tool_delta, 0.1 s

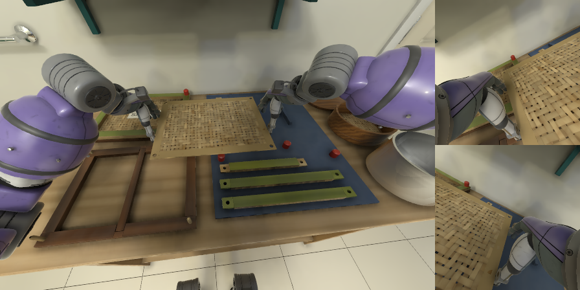R 158 310 372, -13 99 0, -3 0 100, 92, tips 15 -7 124, 24 100 125, 6 101 125, -10 41 66. L -196 309 339, 14 99 2, 15 0 -99, 92, tips 15 7 124, 21 -100 125, 4 -100 125, -12 -101 122. Base. Head -5 50. Camera 384, 0 77 64, 100 0 0

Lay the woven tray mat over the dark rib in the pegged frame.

R536475504500500499501t504499500i503499500m500500500r500500500 L469522495500500500499t504500501i502500500m500499500r500500500 E500500
